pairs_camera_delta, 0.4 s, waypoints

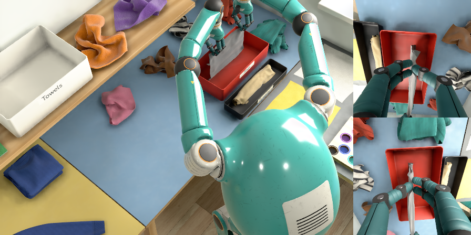R 284 -402 2002, 6 60 80, 75 50 -43, 0, tips 0 -8 144, 12 8 146, -12 8 146. L 156 -282 1923, 6 58 81, -76 -50 42, 0, tips 0 8 143, 12 -7 145, -12 -7 145. Base. Camera 1614, -4 -57 -82

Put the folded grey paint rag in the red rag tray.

R: position x=+72 y=+94 z=+32 rotation rx=-0.7 ry=+1.3 rz=-0.3 thumb thumb_x=+0 thumb_y=+7 thumb_z=-3 index index_x=+0 index_y=-6 index_z=-2 middle middle_x=+0 middle_y=-6 middle_z=-2 | L: position x=+72 y=+94 z=+33 rotation rx=-0.8 ry=+1.5 rz=-0.4 thumb thumb_x=+0 thumb_y=-6 thumb_z=-2 index index_x=+0 index_y=+4 index_z=-2 middle middle_x=+0 middle_y=+5 middle_z=-2
